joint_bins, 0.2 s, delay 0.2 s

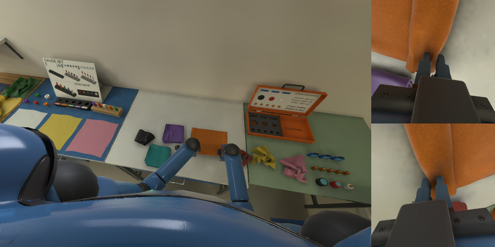R joints -9 -8 99 -3 -75 -80, 437 -167 825, 27 0 -96, 96 0 27, 14. L joints -33 0 90 -8 -78 -56, 433 24 824, 25 0 -97, -97 0 -25, 14. Torso joints 776. Base. Head 10 58. Camera 97 12 1688, 52 9 -85, 17 -98 0

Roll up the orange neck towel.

128 132 125 128 123 128 14 130 130 126 131 125 126 15 128 128 128 128 128 128
